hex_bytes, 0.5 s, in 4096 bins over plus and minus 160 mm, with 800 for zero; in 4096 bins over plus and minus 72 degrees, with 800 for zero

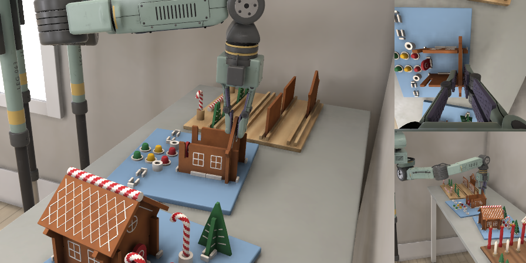R 93 357 847, 0 100 -1, 96 0 -29, 15. Base. Camera 474, 1 40 91, 100 -3 0

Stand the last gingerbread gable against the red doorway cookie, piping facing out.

9098554EC800800800D5C800800800
